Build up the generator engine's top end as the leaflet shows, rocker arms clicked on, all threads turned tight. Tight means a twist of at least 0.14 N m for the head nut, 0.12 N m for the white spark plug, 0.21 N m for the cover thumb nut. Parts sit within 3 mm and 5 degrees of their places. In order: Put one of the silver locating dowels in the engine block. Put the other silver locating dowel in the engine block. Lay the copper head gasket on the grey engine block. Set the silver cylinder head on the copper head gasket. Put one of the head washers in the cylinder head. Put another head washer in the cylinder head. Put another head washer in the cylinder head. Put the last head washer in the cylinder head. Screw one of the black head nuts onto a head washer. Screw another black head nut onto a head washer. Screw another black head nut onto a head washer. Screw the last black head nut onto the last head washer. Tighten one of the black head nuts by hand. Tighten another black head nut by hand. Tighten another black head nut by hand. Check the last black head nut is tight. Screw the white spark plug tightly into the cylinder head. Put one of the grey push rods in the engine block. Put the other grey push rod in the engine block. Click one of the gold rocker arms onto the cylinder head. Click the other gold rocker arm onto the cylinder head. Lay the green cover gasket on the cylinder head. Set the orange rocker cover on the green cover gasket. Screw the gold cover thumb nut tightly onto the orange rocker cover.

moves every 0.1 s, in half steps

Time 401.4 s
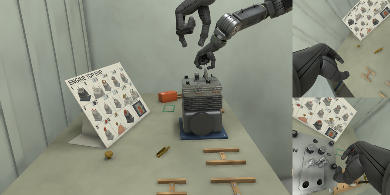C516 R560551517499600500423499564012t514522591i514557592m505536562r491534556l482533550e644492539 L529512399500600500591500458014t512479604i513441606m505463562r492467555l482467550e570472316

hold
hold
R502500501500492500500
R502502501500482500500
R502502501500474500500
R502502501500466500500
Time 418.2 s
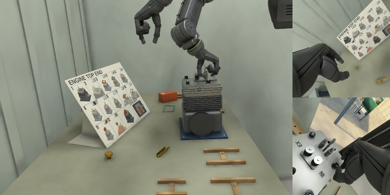C516 R557554490500600500598500520012t514522591i514557592m505536562r491534555l482533550e566469536 L504512450500600500591500458014t512479604i513441606m505463562r492467555l482467550e545472367

R504510501500472500500
R504516501500480500500
R504522501
R502526501
R504522501
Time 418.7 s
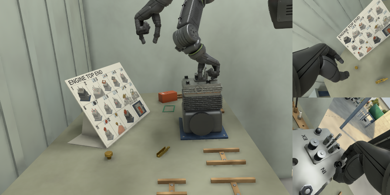C516 R557558490500600500594500533012t514522591i514557592m505536562r491534555l482533550e565470532 L504512450500600500591500458014t512479604i513441606m505463562r492467555l482467550e545472367

hold
hold
R502500501
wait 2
Rt500503500i500497500
Rt501505500i501495500
Ri501495500
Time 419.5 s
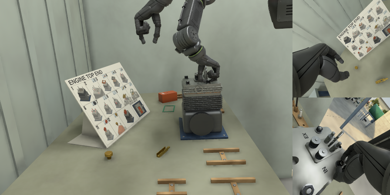C516 R557559490500600500594500533010t514523591i514555592m505536562r491534555l482533550e565472531 L504512450500600500591500458014t512479604i513441606m505463562r492467555l482467550e545472367

Rt500503500i501494500
Ri501495500
Rt500502500i500497500
Rt501503497i501494496
Rt502514491i503484489m500500498r500500498l500500498
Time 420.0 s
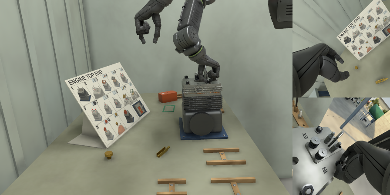C516 R557559490500600500594500533003t515527590i515549592m505536562r491534555l482533550e565472531 L504512450500600500591500458014t512479604i513441606m505463562r492467555l482467550e545472367

Rt503523483i505477480m500500497
Rt504525482i506476479r500500498
Rt504527480i506474478m500500497r500500498l501500498
Rr500500498
Rm500500497r500500498l501500498
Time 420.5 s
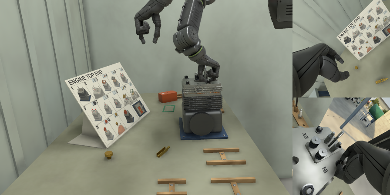C516 R557559490500600500594500533002t515529590i515550592m505536557r491534552l483533547e565472531 L504512450500600500591500458014t512479604i513441606m505463562r492467555l482467550e545472367

Ri506473477r500500498l500500498
hold
Rm500500498r500500498l500500498
hold
R504500501500502500500m500500498r500501498l500501498
R504500499500514500500
R504500499500530500500e507522529
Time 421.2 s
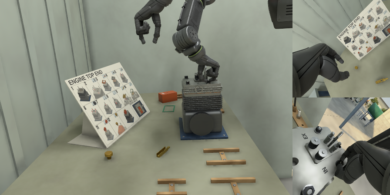C516 R557559490500600500595500530002t514529591i516550592m505536554r492535548l482534543e565472532 L504512450500600500591500458014t512479604i513441606m505463562r492467555l482467550e545472367

R503500497500540500500m500501499r500501499l500501499
R503500497500546500500e512536545
R504500495500548500500e514538546
R504500495500550500500e518540549
R502500492500550500500
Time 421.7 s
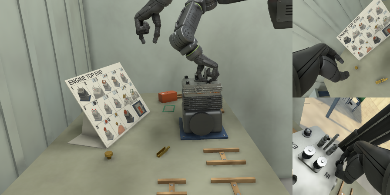C516 R557559490500600500600500499002t514529591i516550592m505537553r492535547l482535542e567478540 L504512450500600500591500458014t512479604i513441606m505463562r492467555l482467550e545472367

R502500492500550500500
R500500492499550502500
R500500492499550502500
R498498491499550502500
R498498491498550499500e512500530
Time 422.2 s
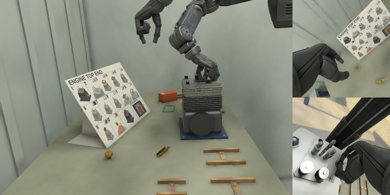C516 R557559490500600500594500466002t514529590i516550592m505537553r492535547l482535542e570481548 L504512451500600500591500458014t512479604i513441606m505463562r492467555l482467550e545472367

R496498491498550499500
R496498491500548500500
R496498491500534500500
hold
hold
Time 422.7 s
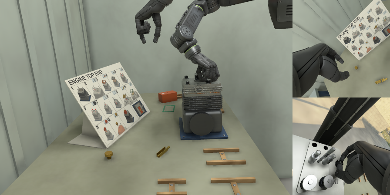C516 R557559490501600500583499445002t514529590i516550592m505537553r492535547l482535542e572480553 L504512451499600500591500458014t512479604i513441606m505463562r492467555l482467550e545472367

R496498491499504502500
hold
hold
R501498496499478502500t504521486i504478483
R504498501500460500500t501508496i501491495
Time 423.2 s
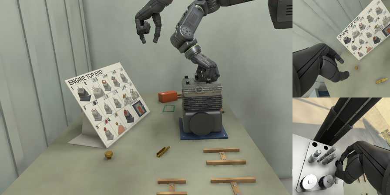C516 R557559490500600499586500448002t515529591i516549592m505537553r492535547l482535542e572480553 L504512451500600500591500458014t512479604i513441606m505463562r492467555l482467550e545472367

R506498502502460501500t500499500i500501500
R506500502502474501500
Rt499498500i500503500
Rt500498500i500503500
Rt500495500i500505500m500500501r500500501l500500501
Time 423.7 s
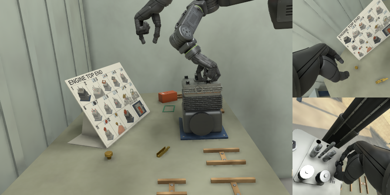C516 R557559490500600500592500462007t515525591i516553592m505537553r492535547l482535542e571481550 L504512450500600500591500458014t512479604i513441606m505463562r492467555l482467550e545472367

Ri499503500m500499505r500499504l501498502
R502496501t500498500m500500505r500499503l500498504e499494498
R502482501t500499500i499502500m500500505r500498503l500499503e498484499
R502468501m500500505r500499504l500500505e498476501
R504456501i499501499
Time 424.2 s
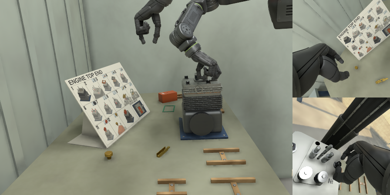C516 R557556490500600500592500462012t515522591i515557592m505537560r492533553l482533548e571479550 L504512450500600500591500458014t512479604i513441606m505463562r492467555l482467550e545472367

R504454501m500500503r500501503
R504464501r500500502
R502480501r500500501
hold
hold
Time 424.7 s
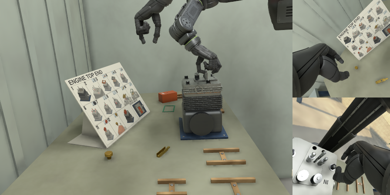C516 R557551490500600500592500462012t515522591i514556591m505537562r492534555l482533550e571475552 L504512450500600500591500458014t512479604i513441606m505463562r492467555l482467550e545473367

hold
hold
R504510501500494500500
R503522503500490500500
R503532503500488500500
R503534503
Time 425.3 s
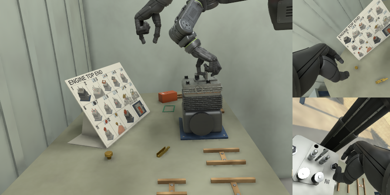C516 R557553490500600500594500465012t515522591i514556591m505537562r492534555l482533550e571477550 L504512450500600500591500458014t512479604i513441606m505463562r492467555l482467550e545473367

R502532501
R504528501e497514489
R504520501
hold
hold
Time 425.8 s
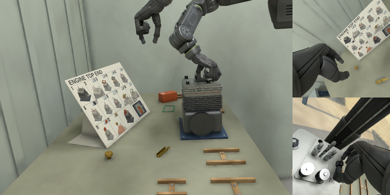C516 R557559490500600500594500467012t515522591i514556591m505537562r492534555l482533550e570480549 L504512450500600500591500458014t512479604i513441606m505463562r492467555l482467550e545472367

hold
hold
Rt500503500i500497500
Rt500505499i501495500
Rt500505500
Ri501495500
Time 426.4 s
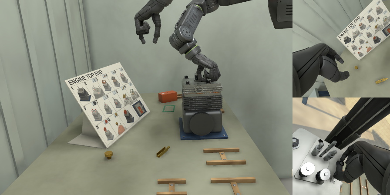C516 R557559490500600500594500467006t515526591i515552591m505537562r492534555l482533550e570480549 L504512450500600500591500458014t512479604i513441606m505463562r492467555l482467550e545472367

Ri500495500
Rt500496500i500495500
Rt500502498i500496498
Rt502515491i503486490m500500498r500501498l500500499
Rt503525484i505479482m500500497r500500497l500500498
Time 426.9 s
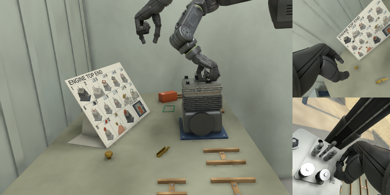C516 R557559490500600500594500467003t515527590i516549591m505537561r492534554l482533549e570480549 L504512450500600500591500458014t512479604i513441606m505463562r492467555l482467550e545472367

Rt504526482i506477480l501500498
Rt504527481i506475479m500500497r500500498l501501498
Ri506475478r500500498l501501498
Rm500500497r500500498
Rt504526480r500500498l500500498
hold
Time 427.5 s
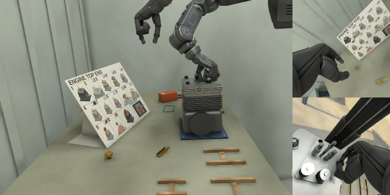C516 R557559490500600500594500467002t515528590i515549592m505537556r492534550l482534545e570480549 L504512450500600500591500458014t512479604i513441606m505463562r492467555l482467550e545472367

Ri507474477m500500498r500500498l500500498
hold
R502500499500502500500
R502500499500514500500m500501498r500501499l500501499
R501500498500528500500
R501500496500540500500
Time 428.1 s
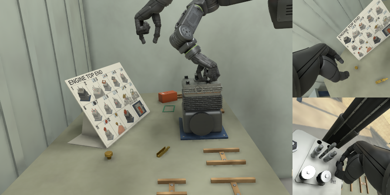C516 R557559491500600500591500459003t514528590i515549592m505538553r492535548l482535543e571480550 L504512450500600500591500458014t512479604i513441606m505463562r492467555l482467550e545472367

R499500496500546500500
R499500496498548499500r499501499
R497500495498550499500
R495500495499550502500e521512535
R495500495499550502500
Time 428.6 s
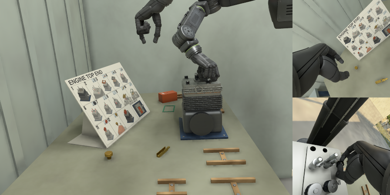C516 R557559491500600500573500432003t512528590i516549592m505538553r491535547l482535543e575481557 L504512451500600500591500458014t512479604i513441606m505463562r492467555l482467550e545472367

R493500494499550502500
R491500493500550500500
R491500495500552500500
R489500495500552500500
R489500495500552500500e514484523
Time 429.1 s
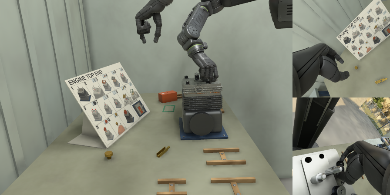C516 R557559491500600500547500412003t511528590i516549592m505538553r491535547l482535543e579481563 L504512451499600500591500458014t512479604i513441606m505463562r492467555l482467550e545472367

R487500496500548500500t509526479r500501500e513482520
R487500496499536502500e506484510
R487500496499522502500
hold
hold
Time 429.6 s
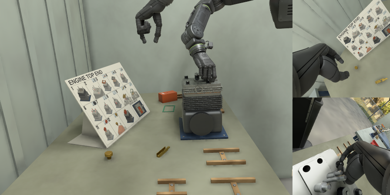C516 R557559490500600500531499405003t511528591i516550592m505538553r491536547l482535543e580479566 L504512451499600500591500458014t512479604i513441606m505463562r492467555l482467550e545472367

hold
hold
R496500499500480500500t503516491i502484490
R502500501500460500500t499500500i500499500
R502500501500460500500t499499500i500501500
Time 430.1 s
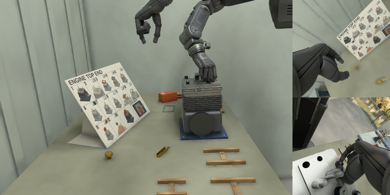C516 R557559490500600499542499409004t512527591i516549592m505538553r491536547l482535543e580480565 L504512450500600500591500458014t512479604i513441606m505463562r492467555l482467550e545472367

Rt500498500i500502500
Rt500497500i500503500
Rt500497500i500503500
R506498502t501496500i499504500m500499503r500498502l500499502
Rt502498500m500500505r500498503
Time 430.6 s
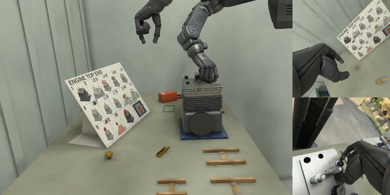C516 R557559490500600499548499412010t512523591i516554592m505537555r492535548l482535544e579481564 L504512450500600500591500458014t512479604i513441606m505463562r492467555l482467550e545472367

R502496501t502498500i499503500m500500505r500498506l500498505
R502482501i499502499m500500505l500500503
R502464501m500499504l500500503e498472501
R501440502m500499504r500500502e500456506
R495428503r500500502e504454509
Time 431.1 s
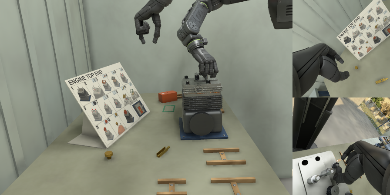C516 R557553490500600500548499412012t514522591i515557591m505536562r492534554l481534549e579478565 L504512450500600500591500458014t512479604i513441606m505463562r492467555l482467550e545472367

R470438504
R444460507500498500500l501500501
R421488509
R412508509
R423522508l500499501e474528458
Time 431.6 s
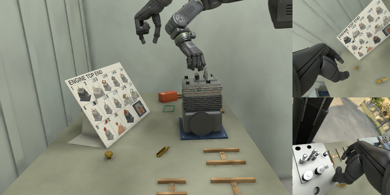C516 R544548491501600499549499413012t514522591i515557591m505536562r492534555l482534549e577477562 L504512450500600500591500458014t512479604i513441606m505463562r492467555l482467550e545472367

R442526507
R465522505501500502500
hold
hold
hold
hold
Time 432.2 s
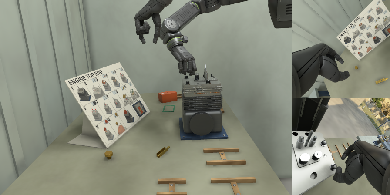C516 R538551492500600500549500413012t514522591i515557591m505536562r492534555l482533550e574480557 L504512450500600500591500458014t512479604i513441606m505463562r492467555l482467550e545472367

R504500501500492500500
R504500501500484500500
R504502501500474500500
R502502501500468500500
R504502501500462500500
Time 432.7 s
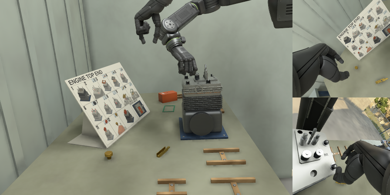C516 R538551492500600500559500419012t514522591i515557591m505536562r492534555l482533550e573481554 L504512450500600500591500458014t512479604i513441606m505463562r492467555l482467550e545472367

R504504501500462500500
R504504499499460502500
R504504501499460502500e483500464
R502502501500460500500
R502502501500460500500e481488457
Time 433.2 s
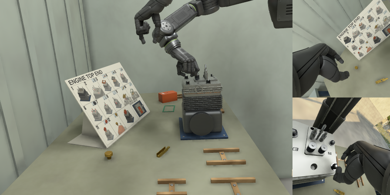C516 R538552492500600499578500438012t514522591i515557591m505536562r492534555l482533550e571482548 L504512450500600500591500458014t512479604i513441606m505463562r492467555l482467550e545472367

R504504501502460501500e483484458
R504504501502460501500e480470451
R504504501502460501500e480462445
R504502501500460500500e480454438
R502502501500462500500e481458434
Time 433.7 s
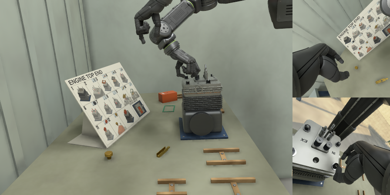C516 R538553492500600500593500462012t514522591i515557591m505536562r492534555l482533550e567476538 L504512450500600500591500458014t512479604i513441606m505463562r492467555l482467550e545472367

R502502501500462500500e483460433
R501502502500462500500e488462430 Le498496501
R503504503499462502500e488468430
R503510503499470502500
R504514501501478502500e495498459
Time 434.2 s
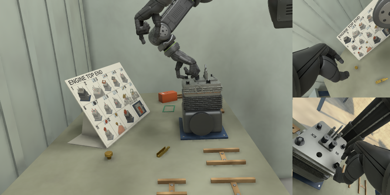C516 R538554492500600499599500485012t514522591i515557591m505536562r492534555l482533550e564469526 L504512450500600500591500458014t512479604i513441606m505463562r492467555l482467550e545472367

R502520501
R502526501500494500500
R504520501
R504512501500498500500
hold
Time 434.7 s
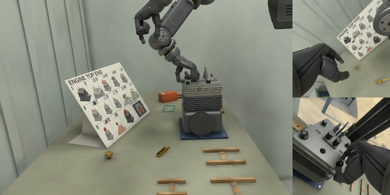C516 R538559492500600500600500492012t514522591i515557591m505536562r492534555l482533550e564471523 L504512450500600500591500458014t512479604i513441606m505463562r492467555l482467550e545472367

hold
hold
Rt501503500i500498500
Rt501505500i500495500
hold
Ri500495500
